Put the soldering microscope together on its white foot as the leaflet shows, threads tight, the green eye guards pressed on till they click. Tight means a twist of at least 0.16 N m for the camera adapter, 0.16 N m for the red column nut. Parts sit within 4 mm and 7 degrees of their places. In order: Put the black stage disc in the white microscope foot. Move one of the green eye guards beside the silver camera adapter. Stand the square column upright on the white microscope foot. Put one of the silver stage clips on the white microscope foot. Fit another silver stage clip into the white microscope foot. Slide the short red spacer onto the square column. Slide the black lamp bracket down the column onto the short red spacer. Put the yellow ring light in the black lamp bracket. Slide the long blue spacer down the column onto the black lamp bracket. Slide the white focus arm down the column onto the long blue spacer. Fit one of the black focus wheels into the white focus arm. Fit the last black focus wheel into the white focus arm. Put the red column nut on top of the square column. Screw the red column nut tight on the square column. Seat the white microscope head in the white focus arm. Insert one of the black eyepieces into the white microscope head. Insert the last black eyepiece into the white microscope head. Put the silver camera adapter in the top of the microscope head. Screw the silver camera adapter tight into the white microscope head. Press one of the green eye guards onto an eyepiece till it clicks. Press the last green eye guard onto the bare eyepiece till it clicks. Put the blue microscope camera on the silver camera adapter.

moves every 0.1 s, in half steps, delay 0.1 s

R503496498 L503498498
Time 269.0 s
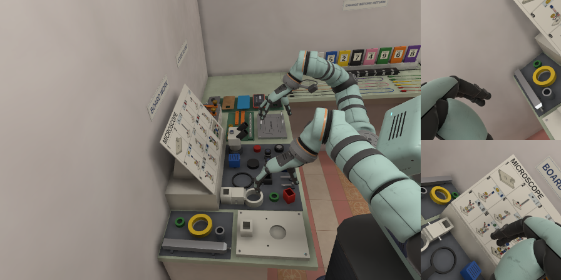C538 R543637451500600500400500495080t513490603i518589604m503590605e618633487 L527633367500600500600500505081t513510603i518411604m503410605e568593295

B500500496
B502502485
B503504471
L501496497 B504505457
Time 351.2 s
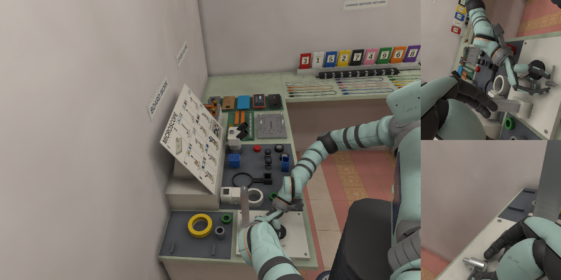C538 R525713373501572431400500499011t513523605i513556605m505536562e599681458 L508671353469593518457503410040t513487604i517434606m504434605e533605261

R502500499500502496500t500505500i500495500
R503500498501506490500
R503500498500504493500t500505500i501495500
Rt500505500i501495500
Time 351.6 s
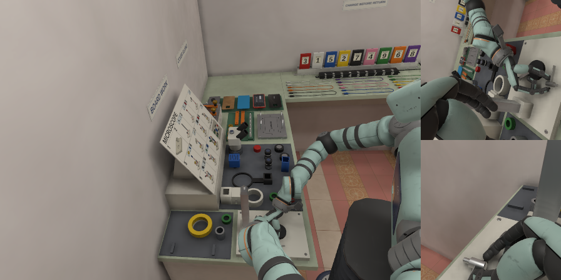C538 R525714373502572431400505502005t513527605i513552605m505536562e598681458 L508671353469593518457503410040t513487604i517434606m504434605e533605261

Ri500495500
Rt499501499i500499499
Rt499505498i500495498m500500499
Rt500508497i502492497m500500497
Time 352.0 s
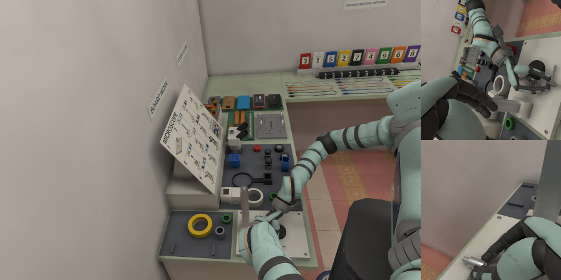C538 R526714373503572430400505501002t514528605i513550605m505536562e598681458 L508671353469593518457503410040t513487604i517434606m504434605e533605261

Ri501493498
R501498502500500500500t500506498i501495498m500500497
Rt499503499i500498499m500500497
hold
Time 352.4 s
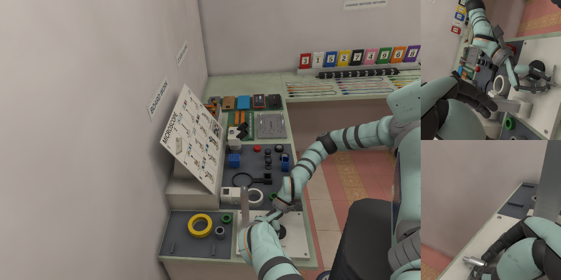C538 R525714373503572431400505501001t514529604i513549605m505536559e598681458 L508671353469593518457503410040t513487604i517434606m504434605e533605261

hold
R503494501i500497499
R503488501
R503482501
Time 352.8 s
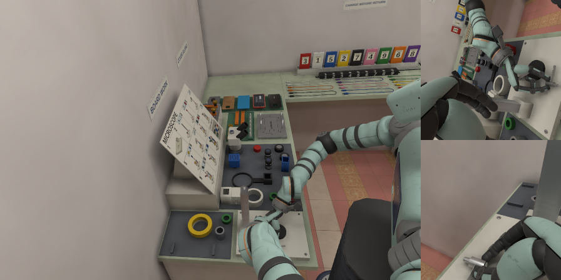C538 R525713373503572431400505501002t513529604i513550605m505536557e598681458 L508671353469593518457503410040t513487604i517434606m504434605e533605261

R504480500
R504478500
R503476501
hold
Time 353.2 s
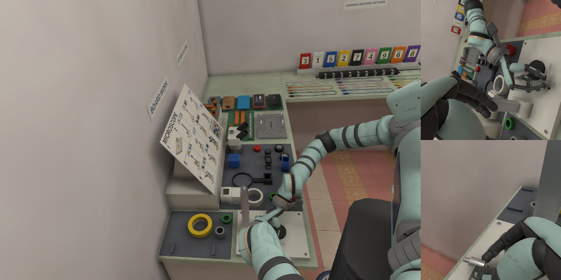C538 R525709373503572430400505501002t513529604i513550605m505536557e597679459 L508671353469593518457503410040t513487604i517434606m504434605e533605261

hold
R503496501
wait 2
R502496499508496502500
R501494497518492508500
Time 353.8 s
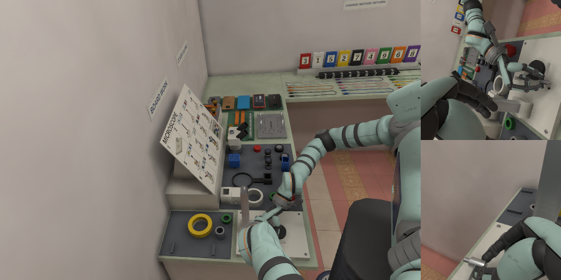C538 R525708373503574432400505500002t513529604i513550605m505536557e596678459 L508671353469593518457503410040t513487604i517434606m504434605e533605261

R501492497525490511500
R501490497528488511500
R501492495530486512500
R501492495530486512500
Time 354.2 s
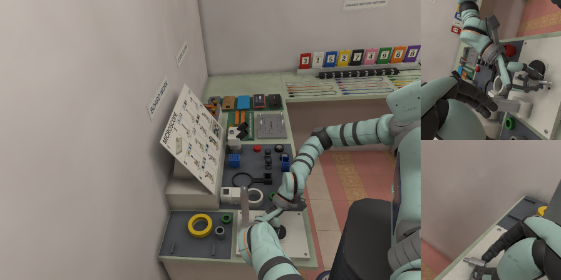C538 R525708372502586449400497491002t513529604i513550605m505536557e591674457 L508671353469593518457503410040t513487604i517434606m504434605e533605261

R502490496530488512500
R502492496532488514500
R501492495532486514500
R502494496530486512500
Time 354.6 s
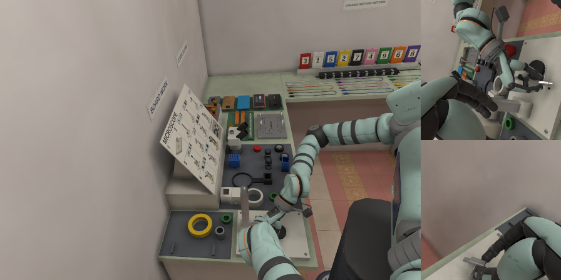C538 R525707372497596471403490480002t513529604i513550605m505536557e585669455 L508671353469593518457503410040t513487604i517434606m504434605e533605261

R502492496530488512500t501504499
R502492496530488512500
R502494496530486512500
R504494495530486512500
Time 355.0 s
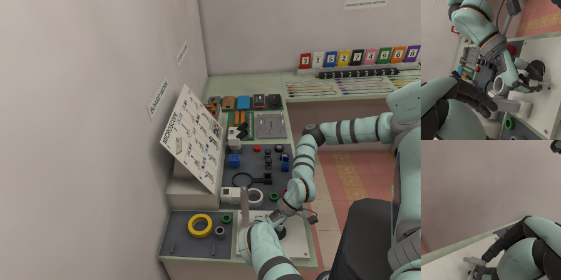C538 R524706372489599493406488468002t513529604i513550605m505536557e580664451 L508671353469593518457503410040t513487604i517434606m504434605e533605261

R503494493530486512500
R502494496530488512500
R502494496529488513500
R502494496529486513500
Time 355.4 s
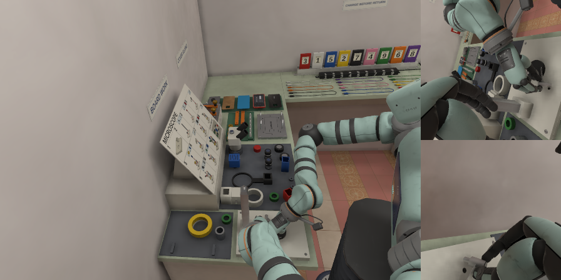C538 R524706371479597514411488456002t513529604i513550605m505536557e576661447 L508671353469593518457503410040t513487604i517434606m504434605e533605261

R504496495530486512500
R502494496530488512500
R502496496530488512500
R502496496532486514500
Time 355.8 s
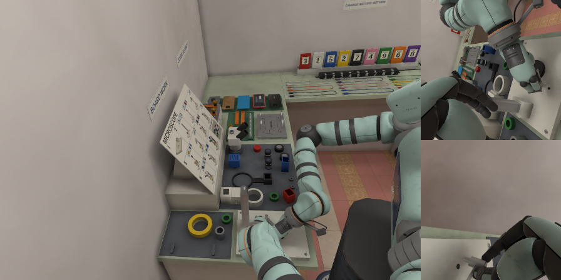C538 R524705371468589534417491445002t513529604i513550605m505536557e572658442 L508671353469593518457503410040t513487604i517434606m504434605e533605261

R504496495530486512500e485482474
R503496498530488512500
R503496498529488513500
R503498498525488511500
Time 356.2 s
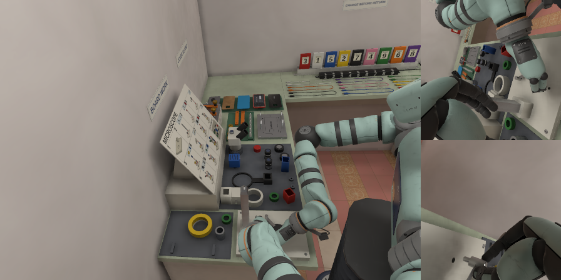C538 R523704371456575549424498435002t513529604i513550605m505536557e569655437 L508671353469593518457503410040t513487604i517434606m504434605e533605261

R503508498518492508500
R503514501512496504500
R504508500
hold
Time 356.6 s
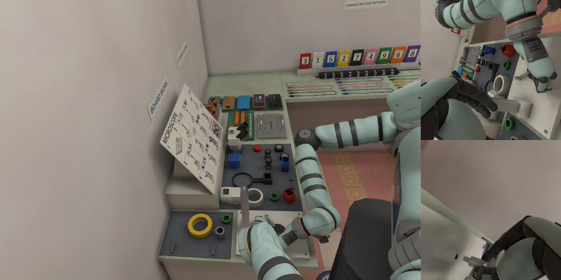C538 R523707371451568554427502432002t513529604i513550605m505536557e569656434 L508671353469593518457503410040t513487604i517434606m504434605e533605261

R503498501
hold
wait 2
R503498501499498498500 L501518509503506501500
R503500501500498496500 L498540520504514500500
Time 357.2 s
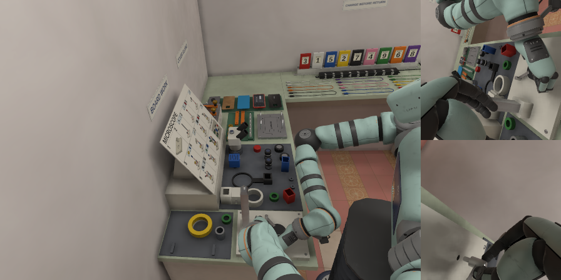C538 R524707370452569554427502432002t513529604i513550605m505536557e569656434 L508672354469593519456504411040t513487604i517434606m504434605e532605262

R502500503499500494500 L496558528506520499500
R502500503499500494500 L493566535509522499500
R501500502 L493566532509522499500
R503500501 L496560528507520500500
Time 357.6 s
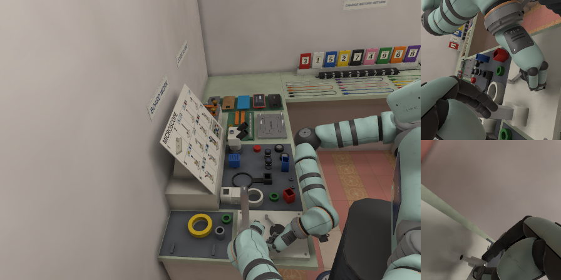C538 R523708371454571553427504432002t513529604i513550605m505536557e569655435 L506687361474592529442509419040t513487604i517434606m504434605e523613269

Re500502500 L499544522507516500500e474558518
L499528514504510500500e485550509
L500514507503504501500
L502502503
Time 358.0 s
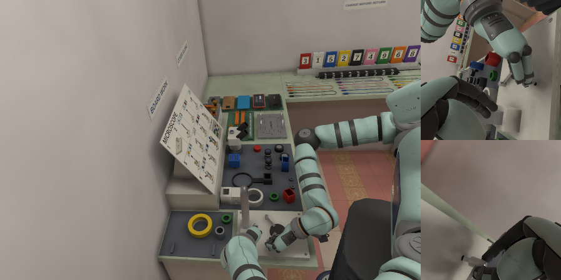C538 R524708371454571553427504432002t513529604i513550605m505536557e569655435 L505694364477591534435512425040t513487604i517434606m504434605e519623272

hold
hold
R500498500
R498500501501500497500
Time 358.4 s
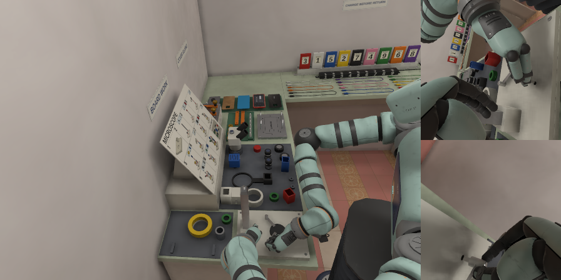C538 R523708371454571553427504432002t513529604i513550605m505536557e569655435 L505694364477591534435512425040t513487604i517434606m504434605e519623272

hold
hold
R503498501
Re498492501
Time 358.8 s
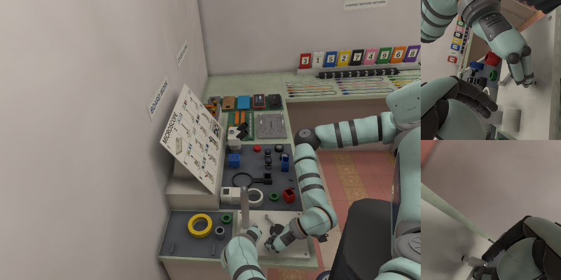C538 R523709371455572553427505432002t513529604i513550605m505536557e569655435 L505694364477591534435512425040t513487604i517434606m504434605e519623272

hold
hold
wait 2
R504498500
R504500500
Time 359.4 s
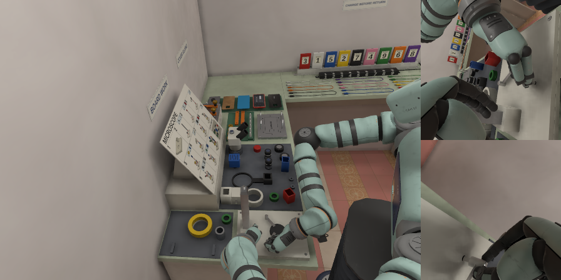C538 R523709371455572553427505432002t513529604i513550605m505536557e568654434 L505694364477591534435512425040t513487604i517434606m504434605e519623272

R503502501
R503504501
R503504501
R503504501
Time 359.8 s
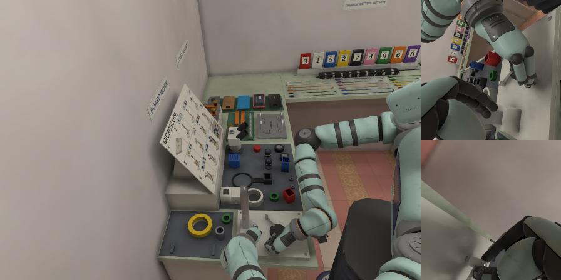C538 R523710371455572553427505432002t513529604i513550605m505536557e569655434 L505694364477591534435512425040t513487604i517434606m504434605e519623272

R503504501
R503502501
hold
R503498501
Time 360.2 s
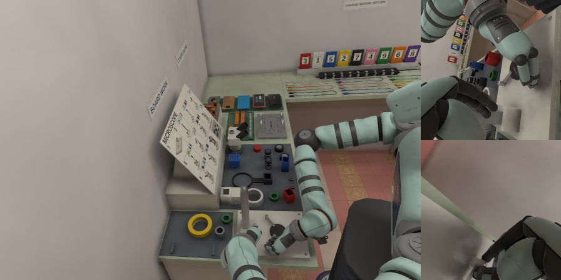C538 R523711371455572553427505432002t513529604i513550605m505536557e569656434 L505694364477591534435512425040t513487604i517434606m504434605e519623272

hold
hold
Rt500502500i500498500 L506466499500492496500e507492491
R501496502t500499500i500500501 L509432495501482490500e519478477
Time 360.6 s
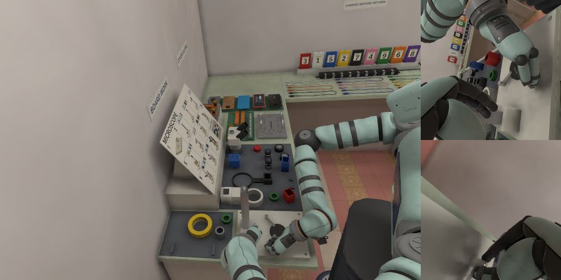C538 R523711371455572553427505432002t513529604i513550605m505536557e569656434 L505694364477591534435512425040t513487604i517434606m504434605e519623272

R503494501i500501500 L512410493502476487500e528462472
R503494501t500498500i500502500 L512396493501472486500e531452474
R503494501t500498500i500502499 L513392495501470483500e535454472
R504490500t500497500i500503500 L513392495501470483500
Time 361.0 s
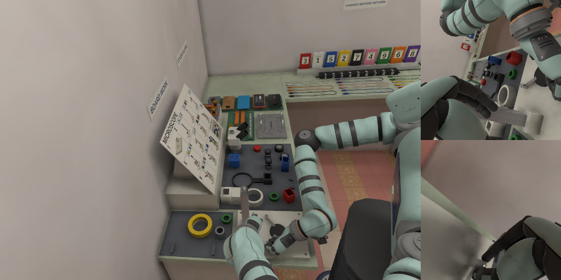C538 R523711371455572554427505432004t513527604i513551605m505536557e569656434 L507674362480593531454518413040t513487604i517434606m504434605e527612264

R515474491497500499500t500491500i500509500m500500502 L512394493501470483500
R526456485493502497500t500486500i500514500m500500504 L512394493501470483500
R529454506483506491500t500486500i500514500m500500504 L512392493502470485500
R526460536476508487500m500500503e515480561 L512392493504470484500
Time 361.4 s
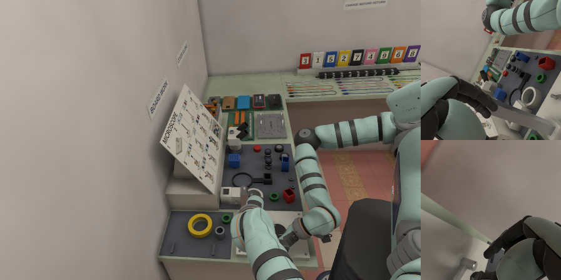C538 R527705369457575551427504432019t513517605i513562605m505536560e569654437 L509651360485595528477524406040t513487604i517434606m504434605e535606259

R525464553472510484500e524478576 L514402492503470482500
R521464555469510483500m500500501e533482576 L517420490501468483500
R521466555469512483500e541482576 L526468482501470483500
R523468554471512482500e546484573 L533516473502472485500
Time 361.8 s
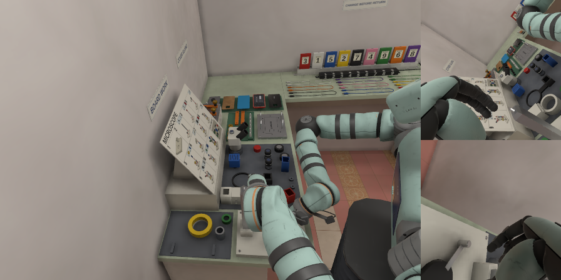C538 R532698379470589535422499437029t513511604i513568605m505536562e576650454 L512632358490596526503527404040t513487604i517434606m504434605e540604254

R522470552471510482500e550488573 L529536474503478489500
R520474553469510483500e557492568 L522534482500486493500
R519482556469512483500e562492565 L514518492500494496500
R520488558471510482500 L507504500499498498500
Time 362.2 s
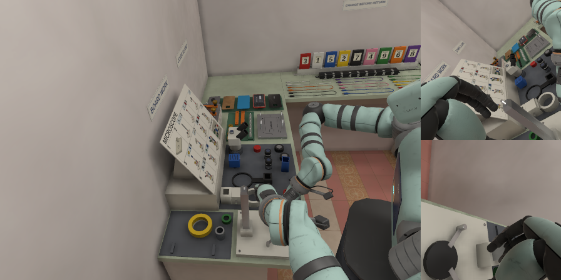C538 R537692390484598515417495445029t513510604i513568605m505536562e589647469 L517639353494596527519527406040t513487604i517434606m504434605e545608249

R525494557471510482500
R524498556469510483500 L503496501
R521504555469512483500
R521510555471512482500
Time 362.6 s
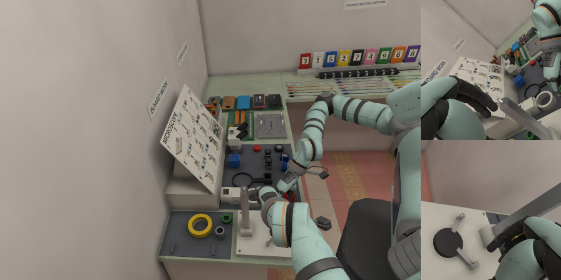C538 R541692400496600496413494451029t513510604i513568605m505536562e601647478 L518640353494596526519527406040t513487604i517434606m504434605e545608249

R524514556471510482500
R524518556469510483500
R523522558469510483500
R524524556471510482500
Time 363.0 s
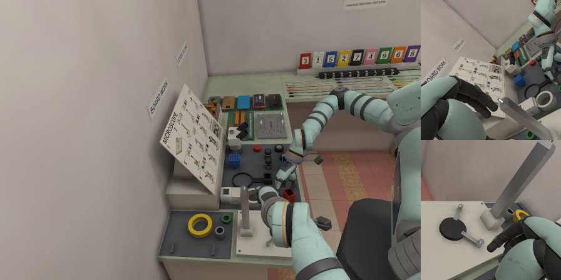C538 R547696413509595470408496461029t513510604i513568605m505536562e620647486 L518640353494596526519527406040t513487604i517434606m504434605e545608249

R522524552472510484500
R520524546476508487500
R513530530485506490500
R506534510
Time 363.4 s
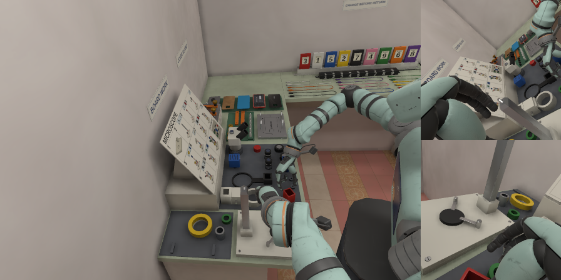C538 R551701424516586451405499468029t513510604i513568605m505536562e629649487 L518640353494596526519527406040t513487604i517434606m504434605e545608249

R503522501499500498500
R502506499
hold
hold
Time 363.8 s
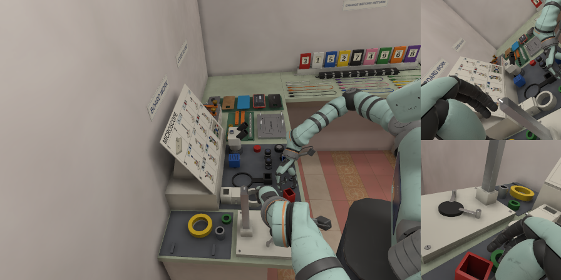C538 R552706424517585450405500469029t513510604i513568605m505536562e629651487 L518640353494596526519527406040t513487604i517434606m504434605e545608249

hold
hold
R501498497
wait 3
R504512495t500506500i500495500
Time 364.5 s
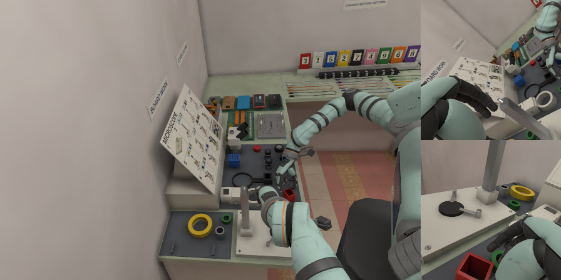C538 R551706424517585450405501469029t513510604i513568605m505536562e629651487 L518640353494596526519527406040t513487604i517434606m504434605e545608249

R505528492499498503500
R505528492
R503520493500498500500t500504500i500495500
R502510496t500504500
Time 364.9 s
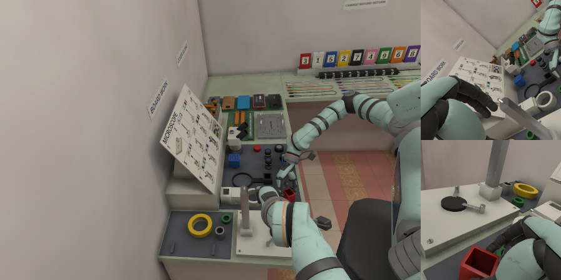C538 R552711423517585450405499468022t513516604i513564605m505536562e629656486 L518640353494596526519527406040t513487604i517434606m504434605e545608249

Ri499496500
Rt499504500
Rt500503499i500496499
R502494499t500510498i501489498m500500498
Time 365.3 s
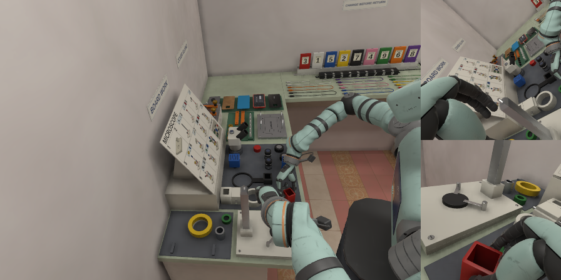C538 R552712423517585450406500467018t513518605i512561605m505536562e629656486 L518640353494596526519527406040t513487604i517434606m504434605e545608249

R501468497t501517495i502483495m500500497
R498438497500502500500t501518495i502482495
R487416489500506500500t501513497i502487497m500500497
R476406479500510500500t501515496i502485496m500500497
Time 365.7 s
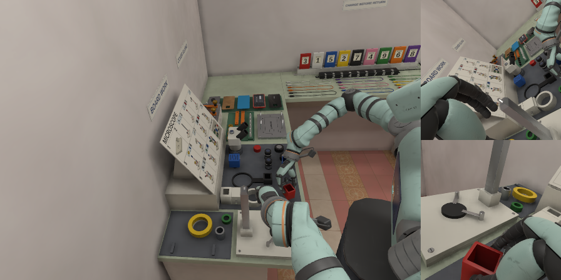C538 R550701422516585450405500469016t513519604i512559605m505536559e628649487 L518640353494596526519527406040t513487604i517434606m504434605e545608249

R470400473500514500500t501517496i503483496
R469398472498514501500t502519495i503481495m500500497
R467398473498514501500
R467398473500514500500m500500498
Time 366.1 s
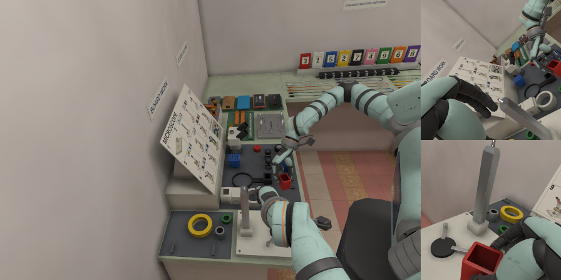C538 R544682417511585448402500478016t513519604i513559605m505536556e623641487 L518640353494596526519527406040t513487604i517434606m504434605e545608249

R469400472500514500500m500501498
R469400472498514501500
R467400473498516501500
R464402470500516500500
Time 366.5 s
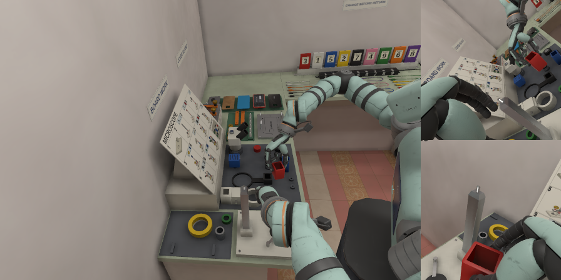C538 R535658410505585447400500491016t513519604i513559605m505537553e613626484 L518640353494596526519527406040t513487604i517434606m504434605e545608249

R455412464500516500500
R445426454498516501500
R432450445499516503500
R424472438501516502500
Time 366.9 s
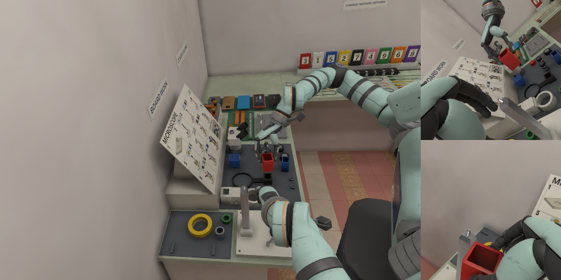C538 R522642400499585447400500502016t513519604i513559605m505537553e599616475 L518640353494596526519527406040t513487604i517434606m504434605e545608249

R421488438501516502500
R428498442499514503500
R455516464499508503500
R482528485
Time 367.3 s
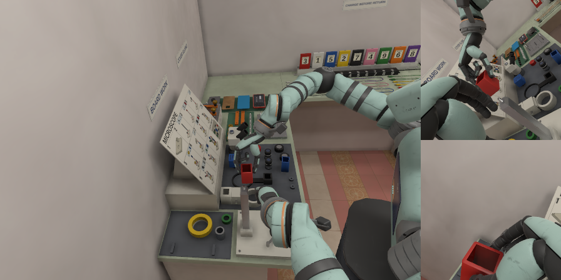C538 R507643388494585448401500511016t513519604i513559605m505537553e584615463 L517640352494596526519527406040t513487604i517434606m504434605e545608249

R499520498498502501500t501516496i502484495m500501499e492510495
Rt501510498i501490498e499498498
Rt501508498i501492498
R502498499
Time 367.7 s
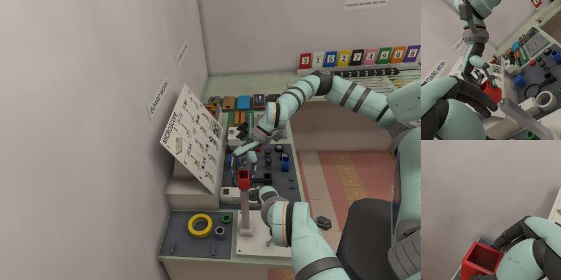C538 R507645388493585447401500512017t513519604i513559605m505538552e584615463 L518640353494596526519527406040t513487604i517434606m504434605e545608249

hold
R501500502499502503500
R502500503499504503500
R504502502
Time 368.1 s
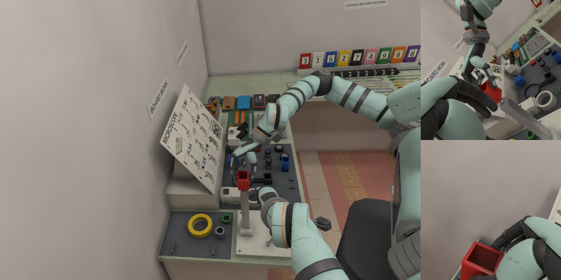C538 R506646388492584447401499514017t513519604i513559605m505538552e584615463 L518640353494596526519527406040t513487604i517434606m504434605e545608249

R504504502
R503506501
R503508501
R503512501
